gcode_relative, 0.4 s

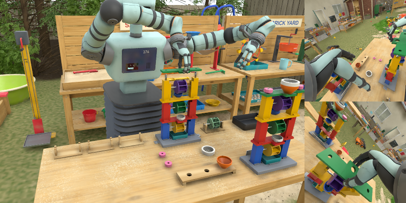R 397 112 354, 0 0 -100, 100 -6 0, 51, tips 13 2 104, 18 65 106, 3 66 105. L 476 334 381, -27 -42 -87, -84 54 0, 81, tips 13 10 103, 18 -89 104, 3 -90 105. Base. Camera 1275 -373 594, -87 34 -37, 36 93 1

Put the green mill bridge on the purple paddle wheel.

T1 G91 G1 X1.4 Y-1.3 Z-5.8 A0.7 B-0.8 C1.0 S36.8
T2 G91 G1 X-0.2 Y0.3 Z0.0
